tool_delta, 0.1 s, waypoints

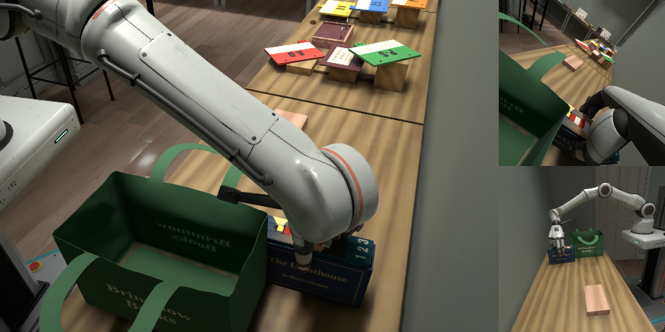R 100 528 416, 0 100 1, 33 -1 94, 48, tips 22 33 176, 34 102 178, 9 103 178, -14 57 87, -30 57 78. Base. Camera 631, 0 65 76, 100 0 0

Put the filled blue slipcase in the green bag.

R500500485502500499485t503532491i498483496m499482495r500501496l500501497 B500500500
